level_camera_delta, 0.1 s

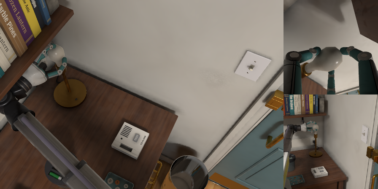R -284 844 642, 55 0 84, 73 -50 -48, 57, tips 0 -36 145, 29 17 145, -33 21 146. Camera 1161, 4 87 49, 100 -4 0

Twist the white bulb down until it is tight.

R499502499499507500485t500515496i482490494m520485493
